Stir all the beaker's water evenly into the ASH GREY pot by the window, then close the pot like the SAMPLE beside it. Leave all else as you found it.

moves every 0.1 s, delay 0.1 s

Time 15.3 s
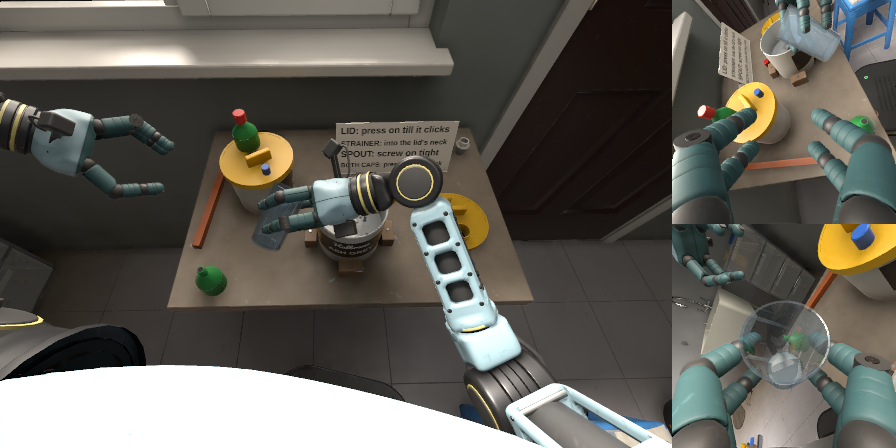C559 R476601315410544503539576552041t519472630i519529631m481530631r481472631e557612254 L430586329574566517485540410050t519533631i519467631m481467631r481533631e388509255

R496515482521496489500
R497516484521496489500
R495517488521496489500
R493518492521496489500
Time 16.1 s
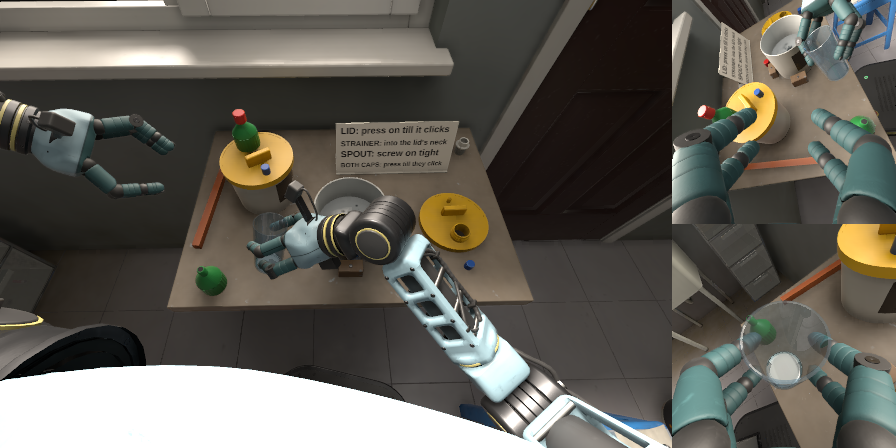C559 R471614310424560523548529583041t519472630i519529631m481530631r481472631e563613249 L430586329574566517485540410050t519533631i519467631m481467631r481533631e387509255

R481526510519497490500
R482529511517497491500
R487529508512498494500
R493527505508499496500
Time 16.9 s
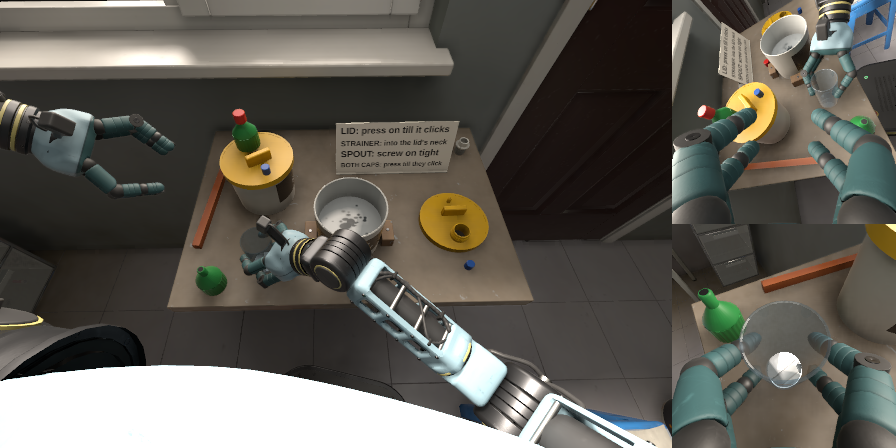C559 R463631315431563536546499589041t519472630i519529631m481530631r481472631e560614249 L430586329574566517485540410050t519533631i519467631m481467631r481533631e388509255

hold
hold
L501499499501501500500
L502500498503504501500
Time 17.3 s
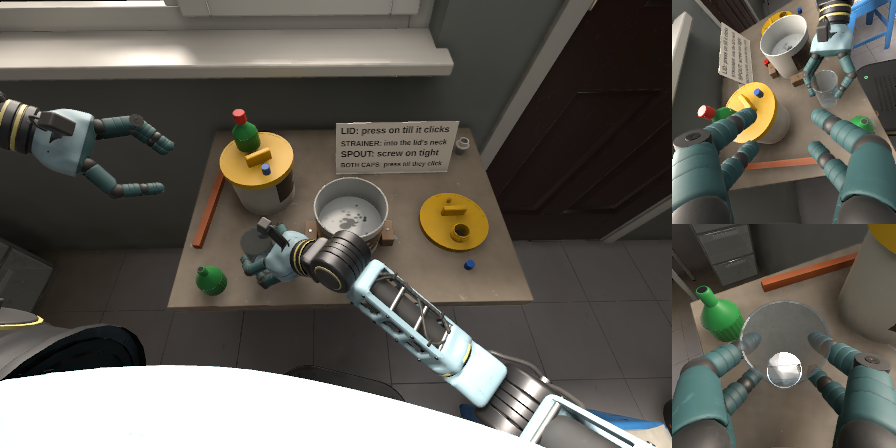C559 R463631315431562536546499589041t519472630i519529631m481530631r481472631e560614249 L430586329574565517485541410050t519533631i519467631m481467631r481533631e387509255

L504500496507511501500
L507501494513519502500
L509502491519528503500
L510504490526537503500
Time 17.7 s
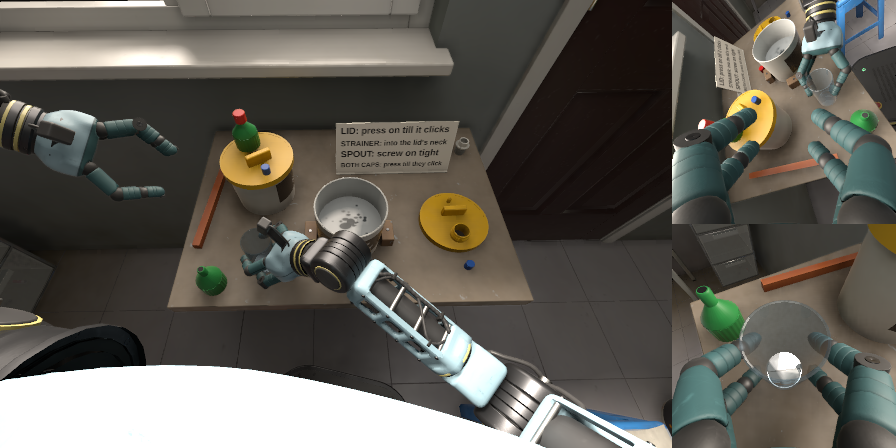C559 R463631315431562536546499589041t519472630i519529631m481530631r481472631e560614249 L432587328575565511467551421050t519533631i519467631m481467631r481533631e386512256

L510505488532546503500
L510507489538553503500
L509509490543559503500
L507511492548565502500e486539513
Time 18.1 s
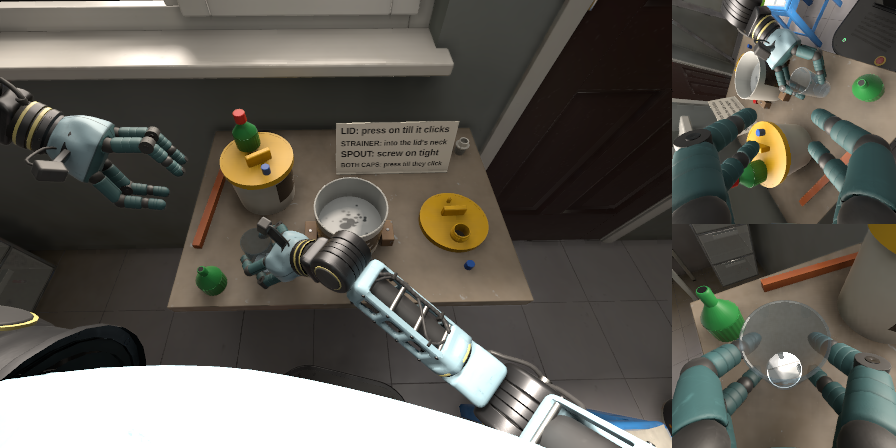C559 R463631315431562536546499589041t519472630i519529631m481530631r481472631e560614249 L435590324574567494434572479050t519533631i519467631m481467631r481533631e381521258

L503512496551570501500e487543515
L501513500552573500500e490546518
L498514507552575499500
L497514513551576499500
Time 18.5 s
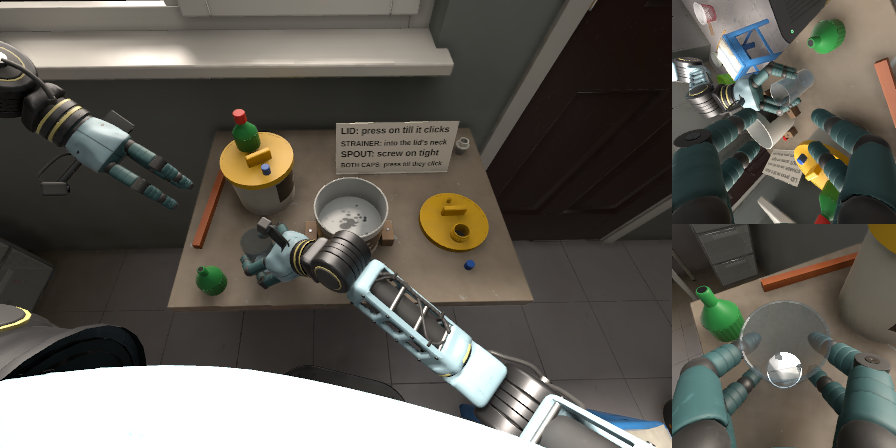C559 R463631315431562536546499589041t519472630i519529631m481530631r481472631e560614249 L436594323562576479458554573050t519533631i519467631m481467631r481533631e377536264

L496512520550576500500
L495509524547575501500
L495505529543572503500e509540528
L496502531538569505500e512536528
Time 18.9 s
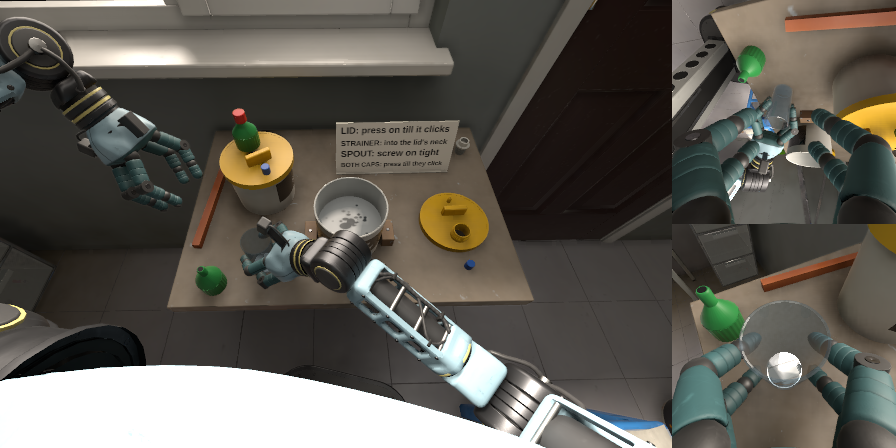C559 R463631315431562536546499589041t519472630i519529631m481530631r481472631e560614248 L433598331541589479540503592050t519533631i519467631m481467631r481533631e378551273

L497499532533564506500
L498496531528558507500
L499493529524552508500e517523525
L500492526519545508500e517520523
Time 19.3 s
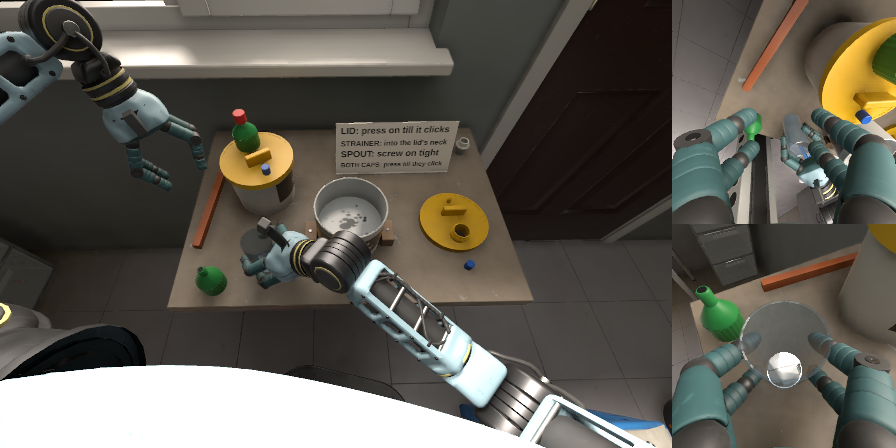C559 R463631315431562536546499589041t519472630i519529631m481530631r481472631e560614248 L431598341525596488587484547050t519533631i519467631m481467631r481533631e382559280

L501491521515538508500e515518518
L501492517512530507500e513513515
L501493512509522505500e510509511
L501495508505514503500
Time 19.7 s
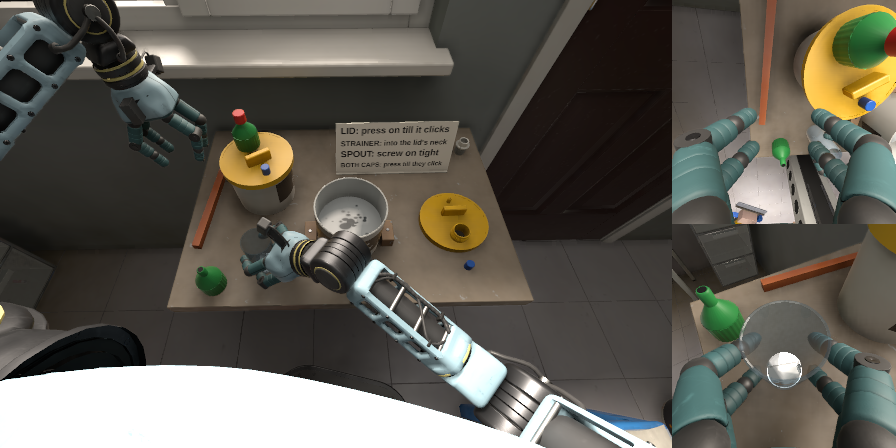C559 R463631315431562536546499589041t519472630i519529631m481530631r481472631e560614248 L431595349512599498599488500050t519533631i519467631m481467631r481533631e388566288

L501497504503508502500
hold
hold
hold
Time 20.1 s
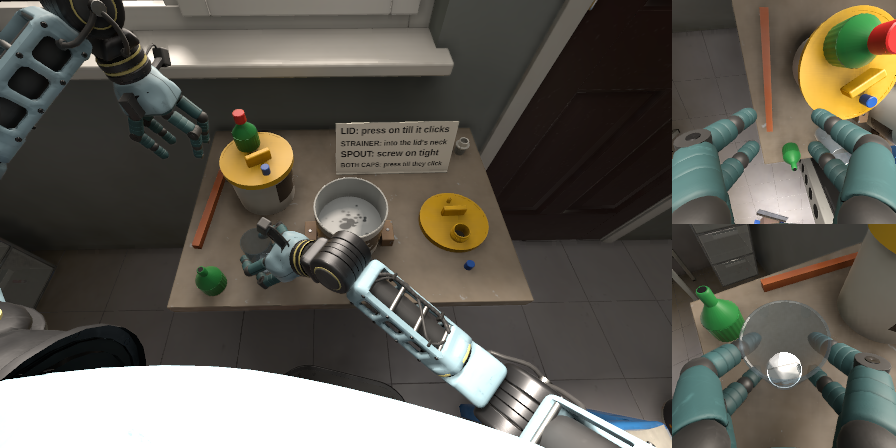C559 R463631315431562536546499589041t519472630i519529631m481530631r481472631e560614248 L431595350511599499599489492050t519533631i519467631m481467631r481533631e389566289

Rt500511497i500481495m500481495r500518495 Lt500498500i500502500m500502500r500498500
Rt500505499i500491498m500491498r500508498 Lt500494500i500505500m500505500r500495500
Rt500499500i500501500m500501500r500499500 Lt500489498i500517497m500517497r500483497
Rt500497500i500503500m500503500r500497500 Lt500495500i500505500m500505500r500495500
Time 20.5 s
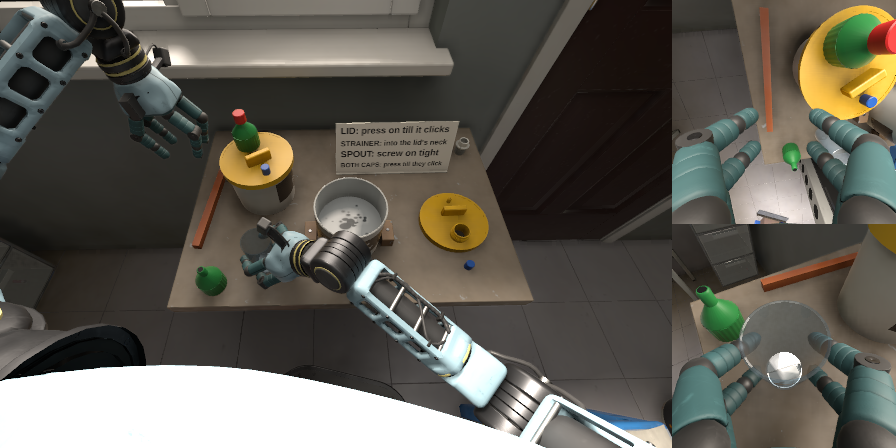C559 R463631315431562536546499589042t519472630i519530631m481530631r481471631e560614248 L431595350511599499599489492044t519529631i519470631m481470631r481530631e389566289

Rt500496500i500504500m500504500r500496500 Lt500496500i500504500m500504500r500496500
Rt500487500i500513500m500513500r500487500 Lt500494499i500510498m500510498r500490498
Rt500487500m500511500 Lt500500501i500500501m500500501r500500501
Rt500491500i500508500 Lt500492498i500512497m500512497r500488497
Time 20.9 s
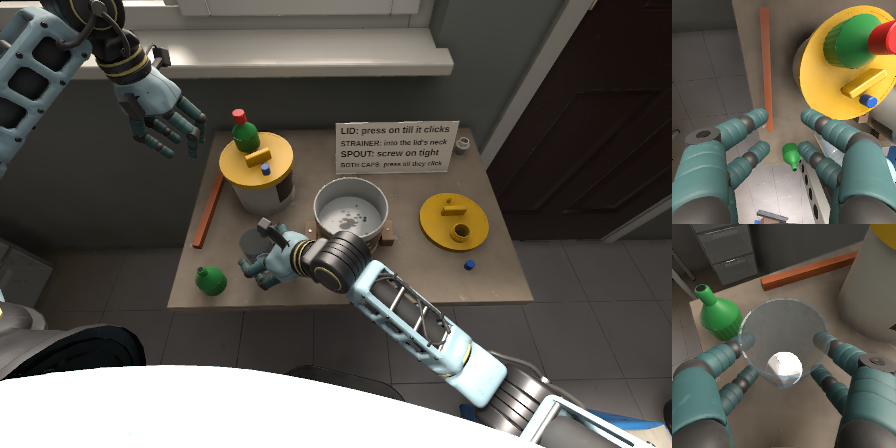C559 R463632315431563536546500589059t519463630i519538631m481538631r481463631e560614248 L431595350511599499599489492025t519522630i519480630m481480630r481520630e389566289

Rm500503500r500496500 Lt500501501i500496501m500496501r500504501
hold
hold
R504496497 L499501502i500497501m500497501r500503501
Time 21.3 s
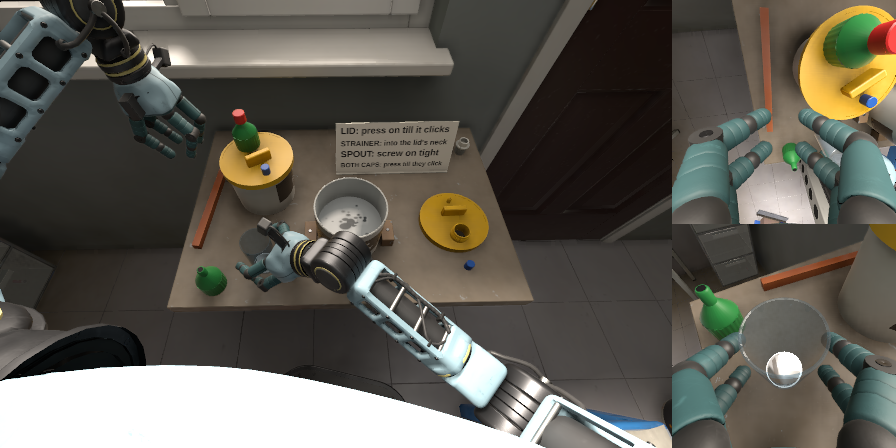C559 R463632315431563536546500589069t519457630i519542631m481543631r481457631e560614248 L431595350511599499599489492027t519522631i519479631m481478631r481521631e389566289

R508492495 L498505506
R515486491 L495513515e504499506
R522480488 L492522525e509502511
R526473482500499500500 L488532533
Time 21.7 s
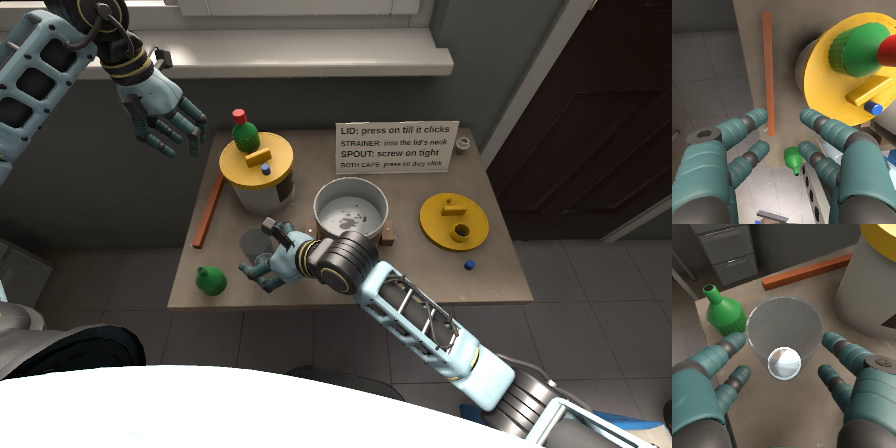C559 R468628312431563536546499589069t519457630i519542631m481543631r481457631e564614247 L429599355511599499599489492029t519522631i519477631m481477631r481523631e391567291

R528465477500498499500 L485541536
R527458473499495498500 L484548534
R527451471499491495500 L483552529
R535454482498488494500 L485556525
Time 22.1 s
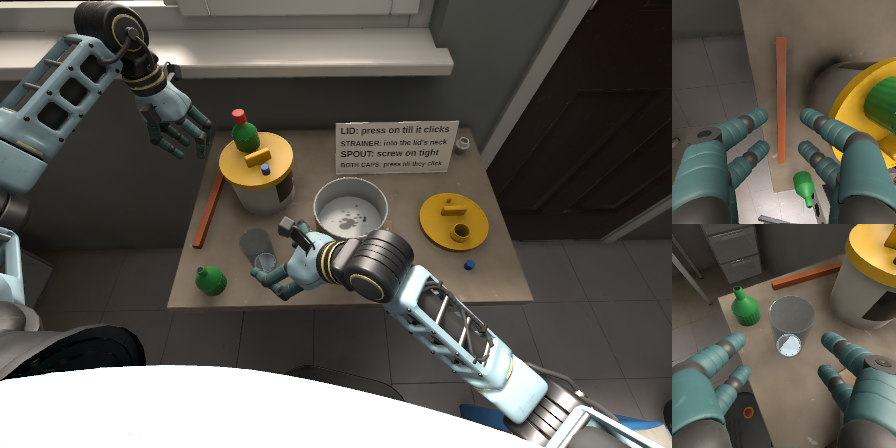C559 R477614304431564533542499591069t519457630i519542631m481543631r481457631e571613246 L424614367511599498599489493029t519522631i519477631m481477631r481523631e396571295

R546462497498486493500 L487558522
R555474514498486493500 L500544521
R560483525498487493500 L517523523
R561490531498489494500 L524510519
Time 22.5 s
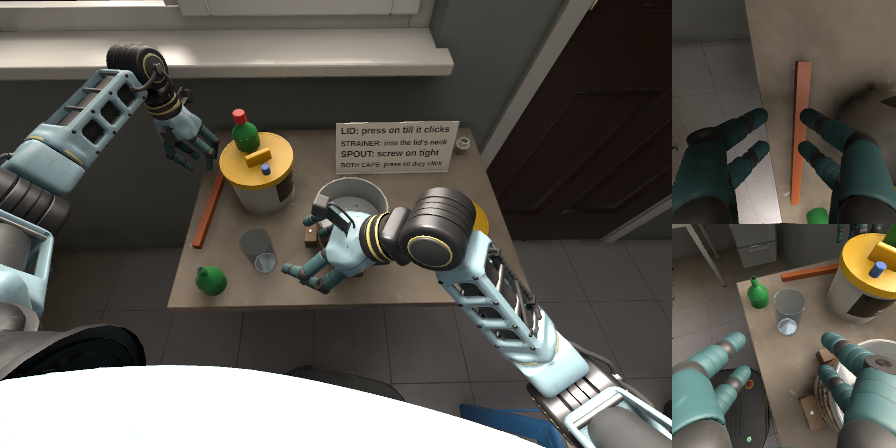C559 R494604306432570521527498596069t519457630i519543631m481543631r481457631e580608253 L423630375511599498599489493029t519522631i519477631m481477631r481523631e404575300

R561494534499490495500 L520508512
R561498535499491496500 L511507504501499501500
R560500536499492496500 L504504501
R560502535499493496500
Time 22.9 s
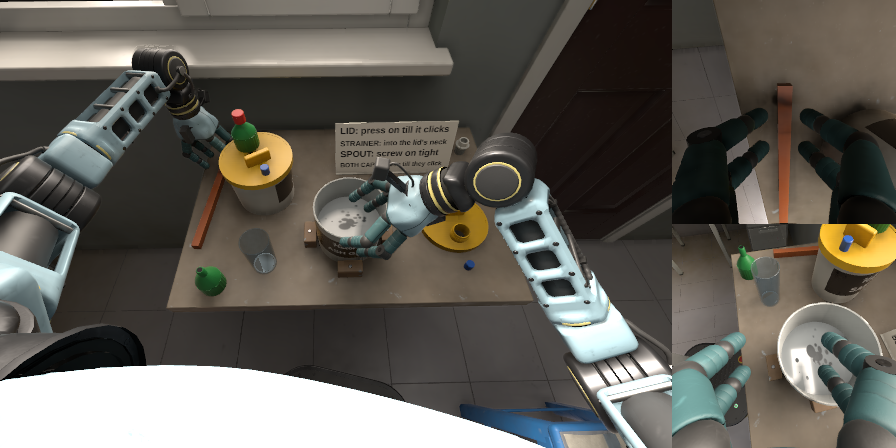C559 R511604316434574513517498599069t519457630i519543631m481543631r481457631e587603256 L427632378510599499599490493029t519522631i519477631m481477631r481523631e408575303

R560504535499493496500
R560505534500493496500
R560506533500493496500 L501499499
R561508532500494496500
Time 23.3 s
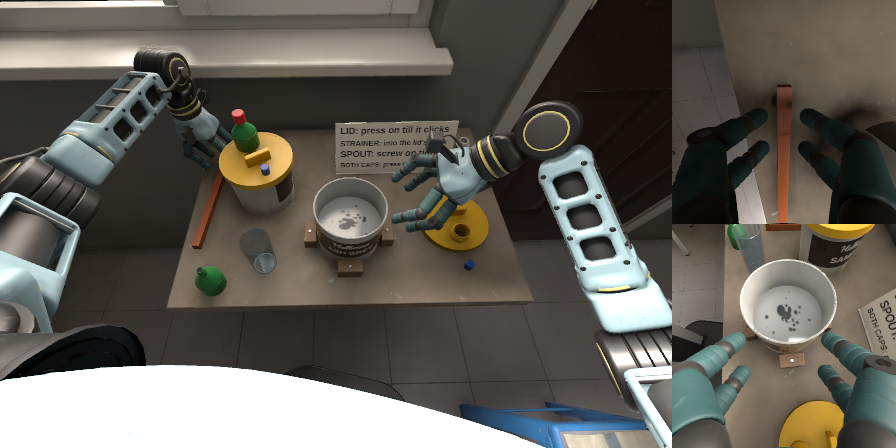C559 R532605328436577506508499600069t519457630i519543631m481543631r481457631e593596260 L428633378510599499599490493029t519522631i519477631m481477631r481523631e408576303

R561510531499494496500
R558510529499494496500
R554510526500494495500
R542508520500494495500
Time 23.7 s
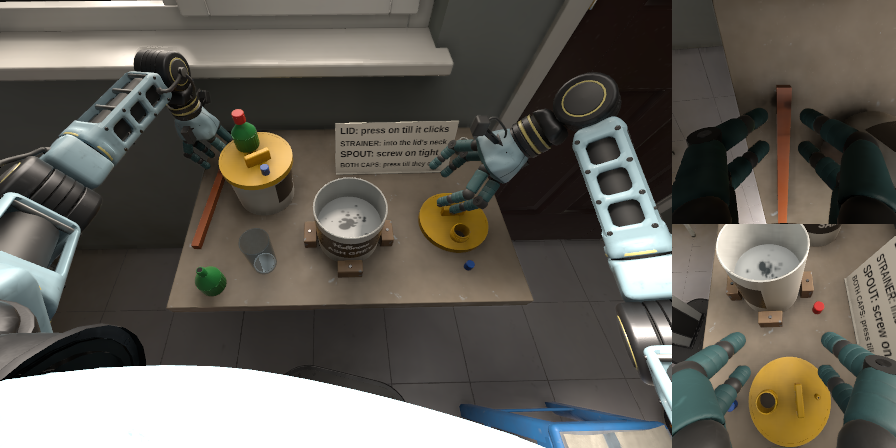C559 R552608339439579500500500600069t519457630i519543631m481543631r481457631e596589266 L428633378510599499599490493029t519522631i519477631m481477631r481523631e408576303

R528506512500495496500
R514504506500496497500
hold
hold
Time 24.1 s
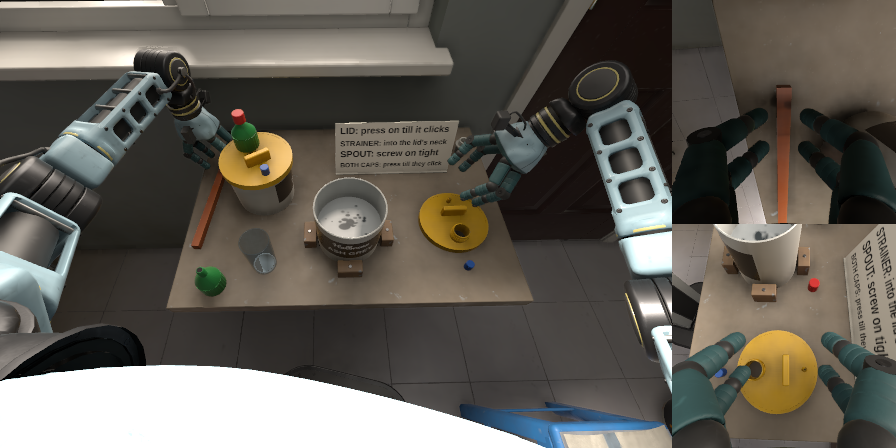C559 R562611344442581496494500600069t519457630i519543631m481543631r481457631e596583270 L428633378510599499599490493029t519522631i519477631m481477631r481523631e408576303

hold
hold
hold
hold
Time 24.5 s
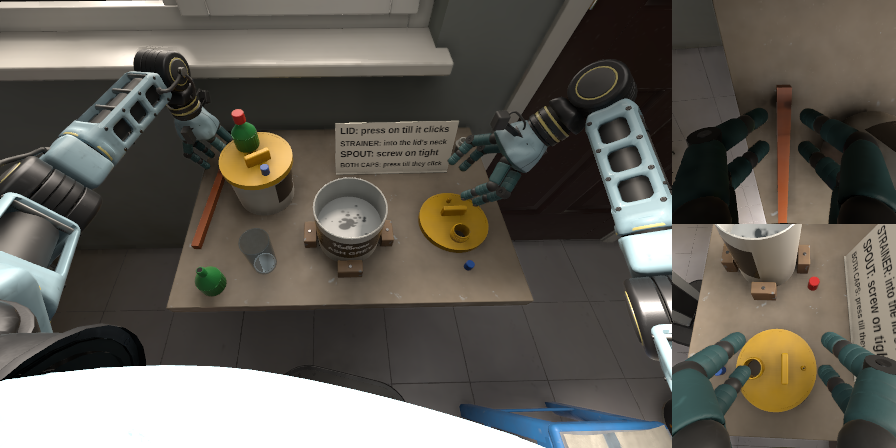C559 R562611344442582496494500600069t519457630i519543631m481543631r481457631e596583271 L428633378510599499599490493029t519522631i519477631m481477631r481523631e408576303

hold
hold
L500505499
L501510499
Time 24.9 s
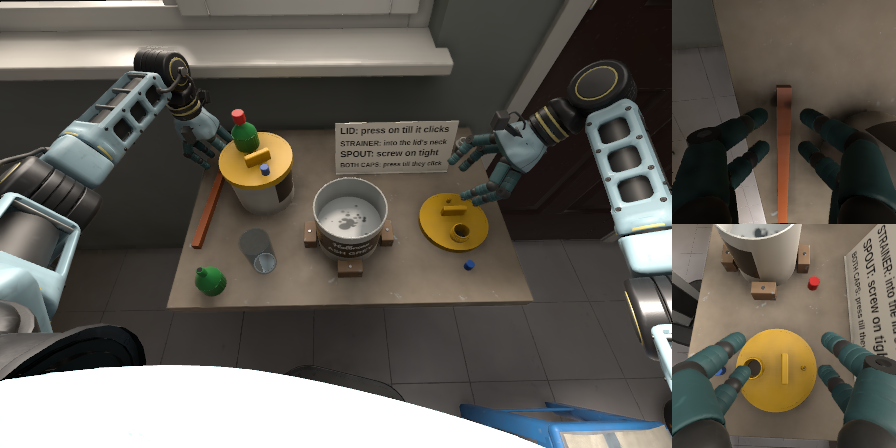C559 R562611344442582496494500600069t519457630i519543631m481543631r481457631e596583271 L428633378510599499599490493029t519522631i519477631m481477631r481523631e408576303

R500500499 L501515499500501499500
L502516499
L501514498
L501511498
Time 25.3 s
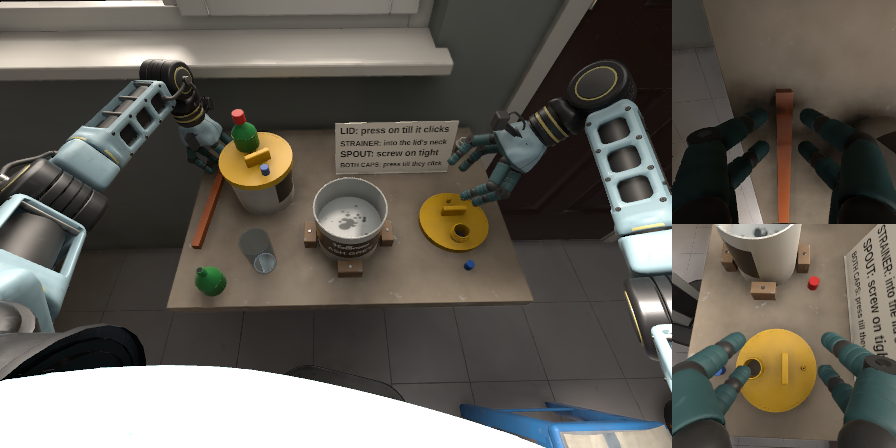C559 R562611344442582496494500600069t519457630i519543631m481543631r481457631e596583271 L428639378511599499599489492029t519522631i519477631m481477631r481523631e410577303

hold
hold
hold
hold
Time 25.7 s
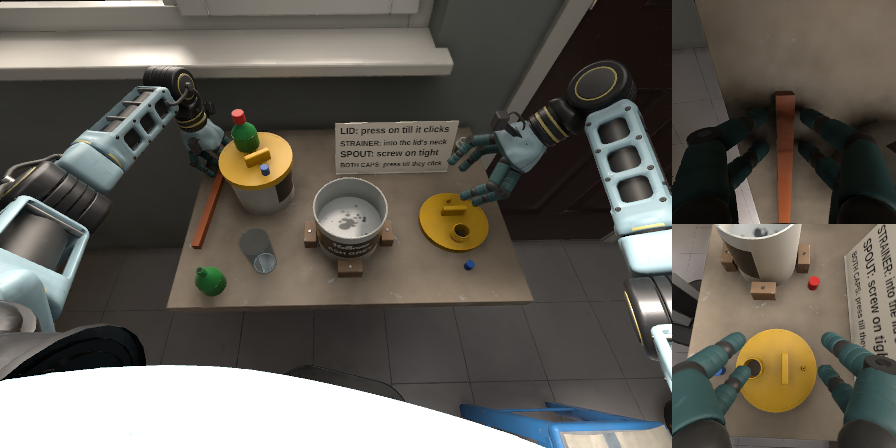C559 R562611344442582496494500600069t519457630i519543631m481543631r481457631e596583271 L428640378511599499599489492029t519522631i519477631m481477631r481523631e410578303

Lt500495500i500505500m500505500r500495500
hold
Lt500495500i500505500m500505500r500495500
Lt500495500i500505500m500505500r500495500
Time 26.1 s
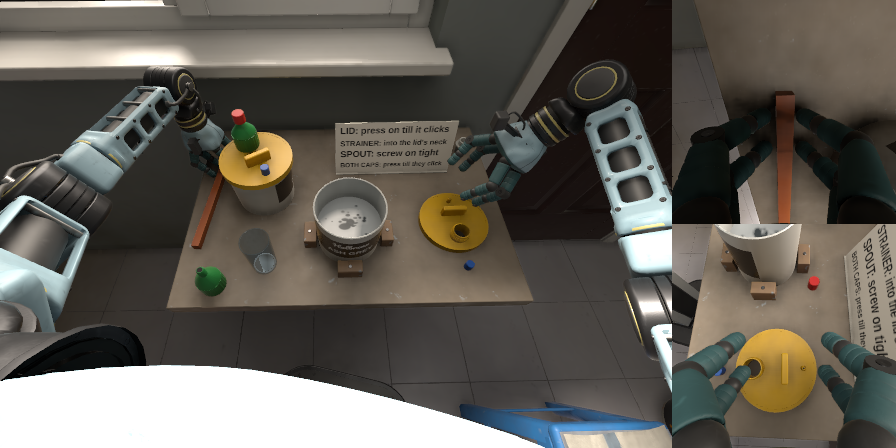C559 R562611344442582496494500600069t519457630i519543631m481543631r481457631e596583271 L428640378511599499599489492020t519518631i519482631m481482631r481518631e410578303

Lt500495500i500505500m500505500r500495500
Lt500495500i500505500m500505500r500495500
Lt500499500i500501500m500505500r500495500
Lt500495498i500508497m500508497r500492497
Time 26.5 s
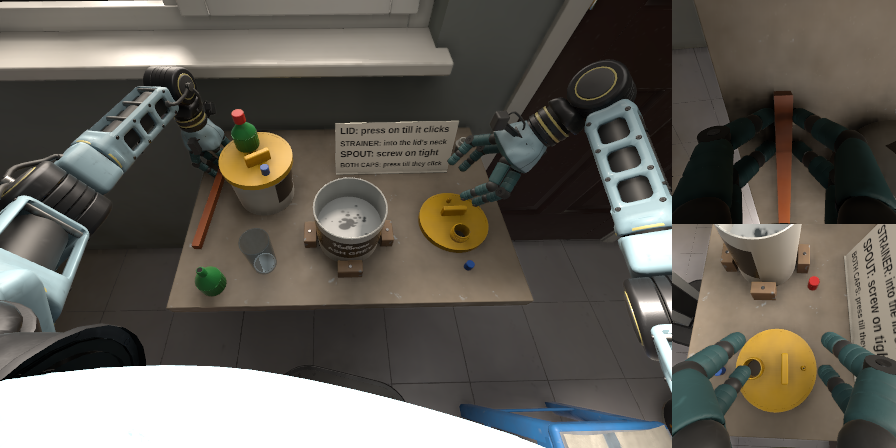C559 R562611344442582496494500600069t519457630i519543631m481543631r481457631e596583271 L428640378511599499599489492014t519514632i519484632m481485632r481515631e410578303

Lt500485493i500523489m500522489r500478489
Lt500477487i500535479m500534479r500467479
Lt500476486i500537476m500536476r500465476
Lr500466477
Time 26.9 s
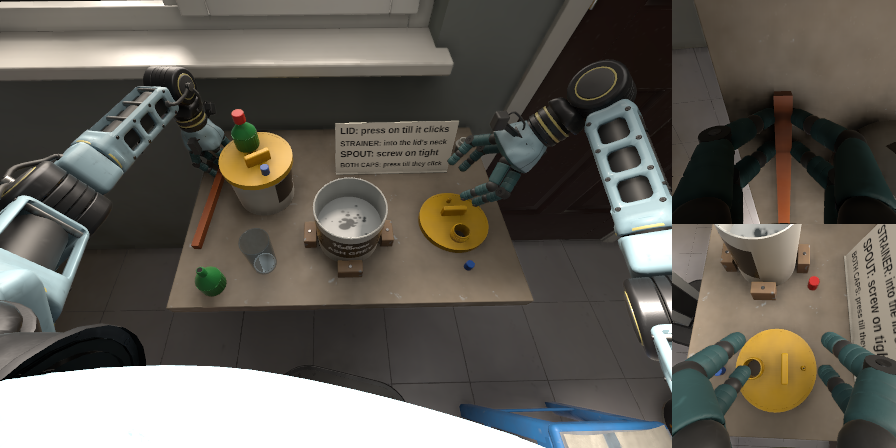C559 R562611344442582496494500600069t519457630i519543631m481543631r481457631e596583271 L428640378511599499599489492010t519512630i519486631m481487631r481512630e410578303

Lt500478488m500536476
L500493499
L500485498
L495473496502501499500
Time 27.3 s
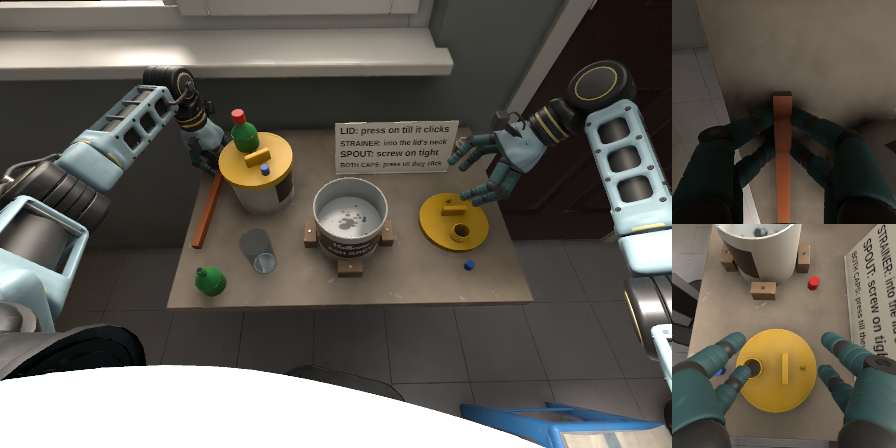C559 R562611344442582496494500600069t519457630i519543631m481543631r481457631e596583271 L428639378511599499599489492009t519511630i519486631m481487631r481512630e410578303

L488464493504503498500
L480455488508506495500
L476449484511508492500
L479447480514510489500
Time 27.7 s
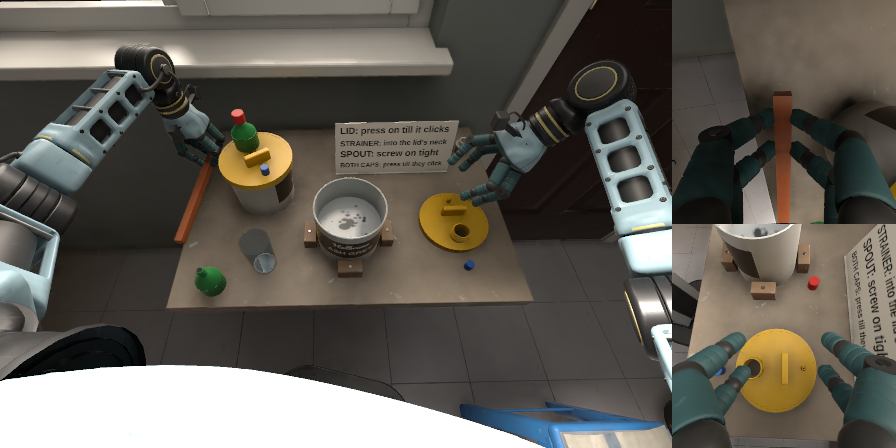C559 R562611344442582496494500600069t519457630i519543631m481543631r481457631e596583271 L424627376514599505598486487009t519511630i519486631m481487631r481512630e402575299

L487447478516512488500
L501449478516513488500
L514450478516513488500
L529452479516512488500
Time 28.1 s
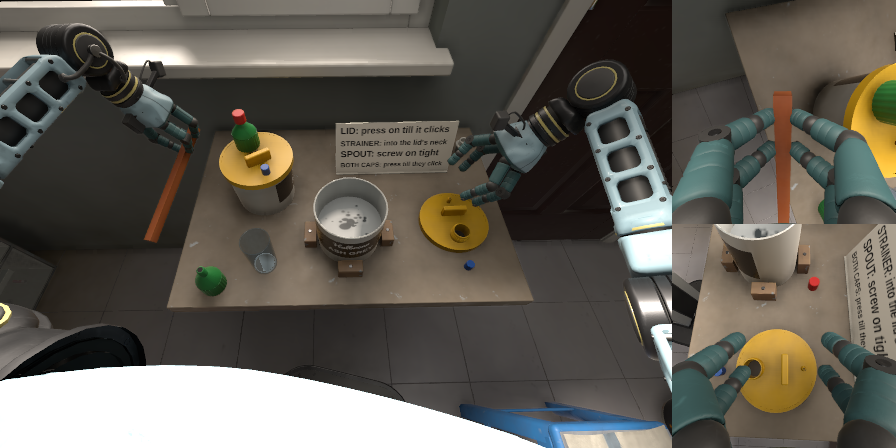C559 R562611344442582496494500600069t519457630i519543631m481543631r481457631e596583271 L422607369531593522592477469009t519511630i519486631m481487631r481512630e385565283

L540454480516512488500
L549457482515511488500
L553460483514511489500e495489492
L556463484513510490500
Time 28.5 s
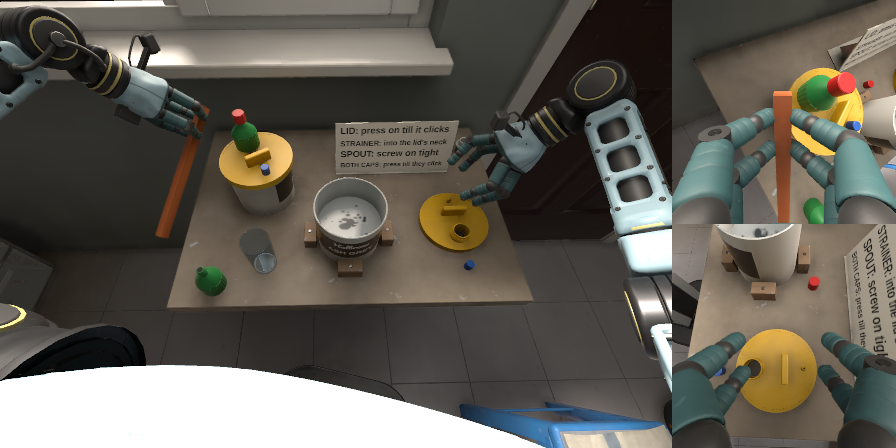C559 R562611344442582496494500600069t519457630i519543631m481543631r481457631e596583271 L434594364544584532585474454009t519511630i519486631m481487631r481512630e380558277

L558465485512510490500
L560466486512509490500i500537475m500536474r500467478
L561467486512509490500
L561468486512509490500
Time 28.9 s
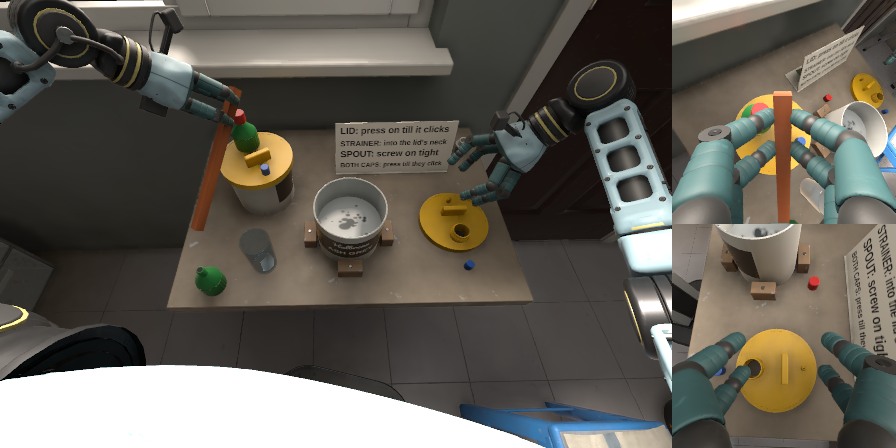C559 R562611344442582496494500600069t519457630i519543631m481543631r481457631e596583271 L454582359556574538576473441009t519511630i519486631m481487631r481512630e380558277

L562469487512509491500
L562470486512509491500
L562471486512509491500
L562472485512509491500
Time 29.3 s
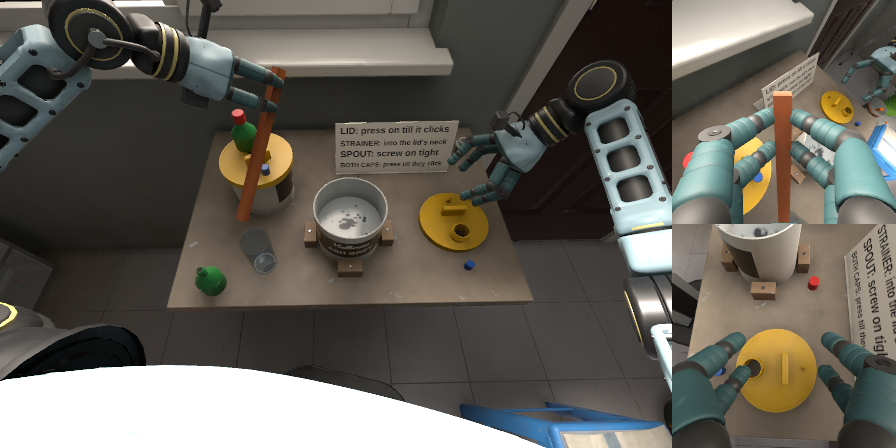C559 R562611344442582496494500600069t519457630i519543631m481543631r481457631e596583271 L478571354568560541566475429009t519511630i519486631m481487631r481512630e387568286

L562472484512509491500
L561472483513509490500
L560473481514510489500
L556475478515511489500
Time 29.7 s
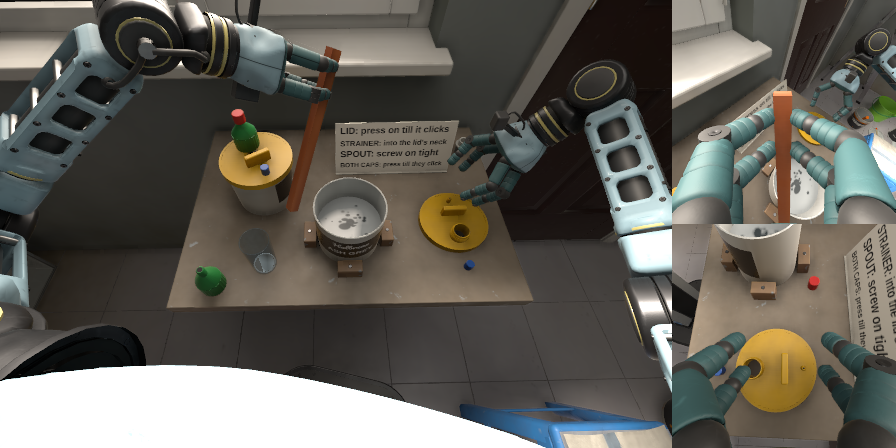C559 R562611344442582496494500600069t519457630i519543631m481543631r481457631e596583271 L497562350577548542557479420009t519511630i519486631m481487631r481512630e395573293

L550478475516512488500
L538482473517512488500
L524488471517512487500
L507499470517512488500t500479489
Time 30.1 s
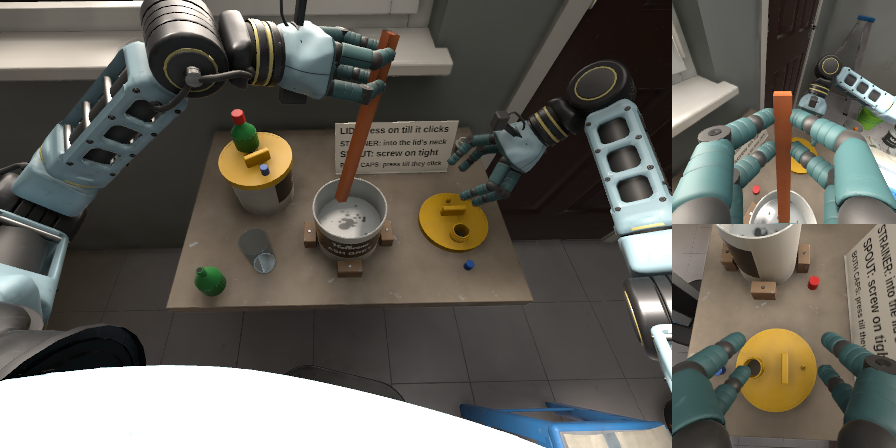C559 R562611344442582496494500600069t519457630i519543631m481543631r481457631e595583271 L514554341589527537541490409009t519511630i519486631m481487631r481512630e404579298

L494512470515511489500
L490529478511508492500
L492543487506505495500
L496552495
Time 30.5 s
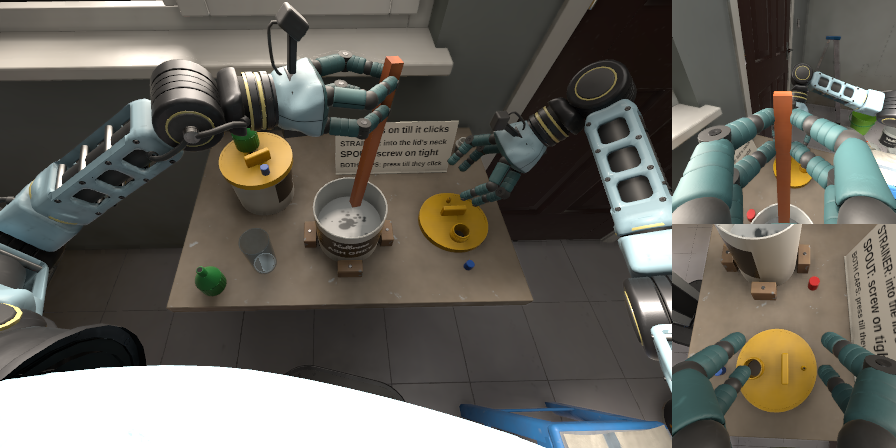C559 R562611344442582496494500600069t519457630i519543631m481543631r481457631e596583271 L513559333594513531531499405009t519512630i519486631m481487631r481512630e397582290

L499553498
L500543499
L500531499
L499517498
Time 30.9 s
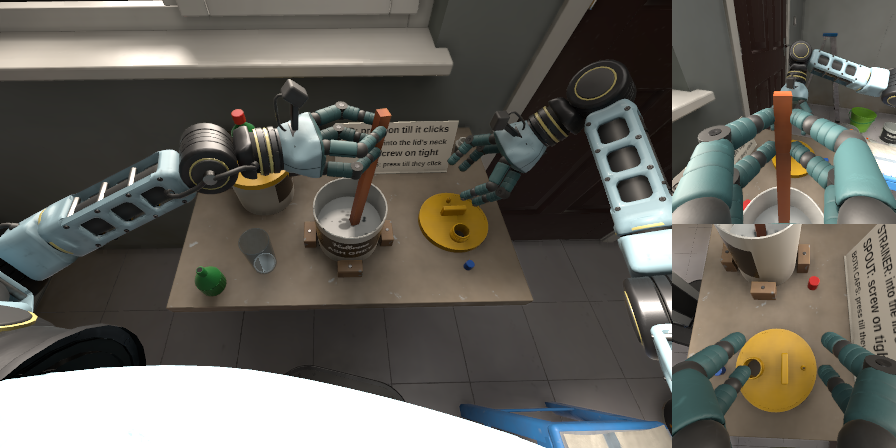C559 R562611344442582496494500600069t519457630i519543631m481543631r481457631e596583271 L512576333595511530530500405009t519512630i519486631m481487631r481512630e393585282

hold
L500502499500500501500
hold
hold
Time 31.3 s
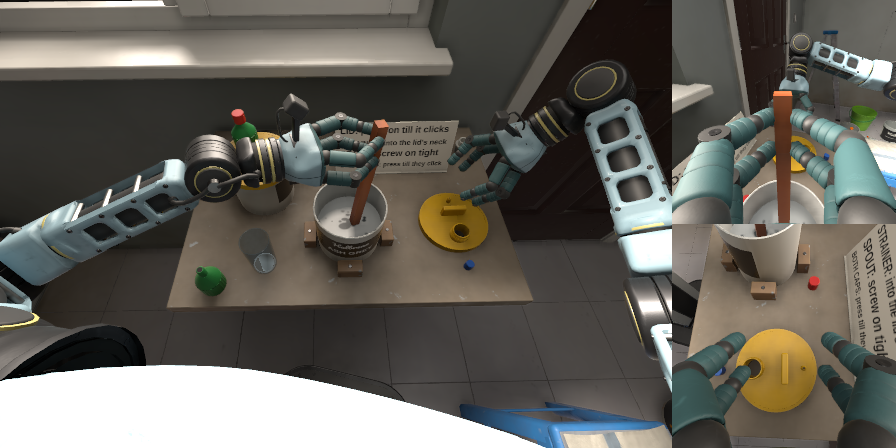C559 R562611344442582496494500600069t519457630i519543631m481543631r481457631e596583271 L512579332595512530530500405009t519512630i519486631m481487631r481512630e393585281

L500499499
L499495499
L497490498
L494479498
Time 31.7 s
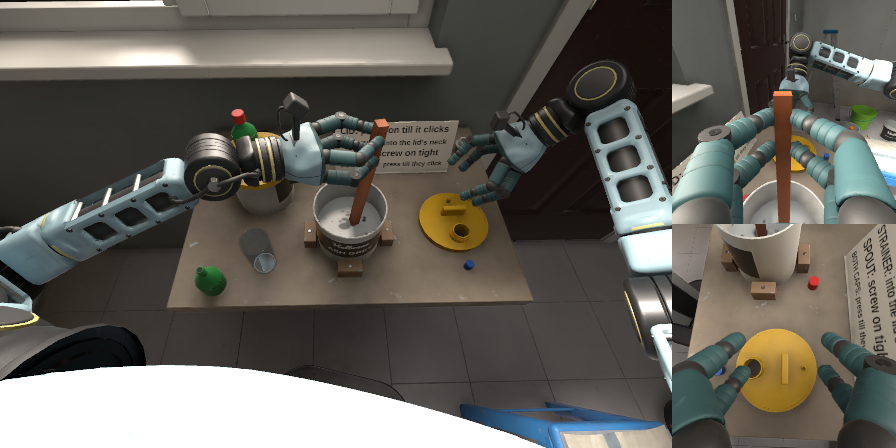C559 R562611344442582496494500600069t519457630i519543631m481543631r481457631e596583271 L512579332595512530530500405009t519512630i519486631m481487631r481512630e393585281

L492465497
L492454497
L493447498
L492452505497498502500
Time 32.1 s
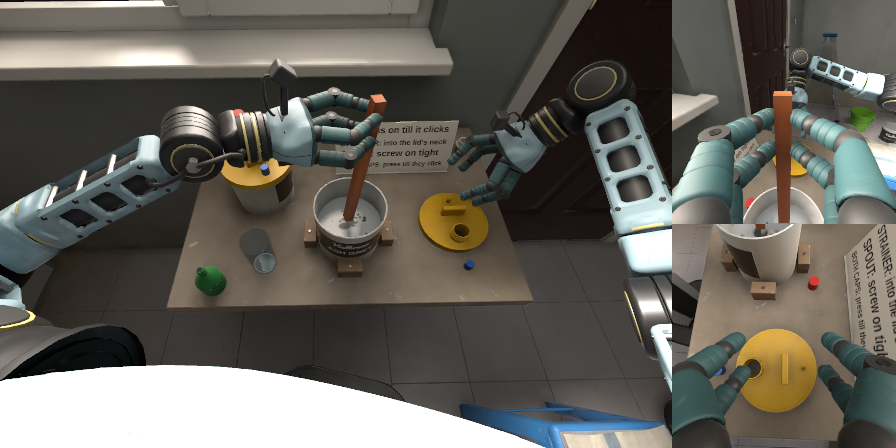C559 R562611344442582496494500600069t519457630i519543631m481543631r481457631e596583271 L509567332595513530530500405009t519512630i519486631m481487631r481512630e391581282

L486465516493494505500
L477482525488491508500
L467497530485489510500
L458508529484488511500
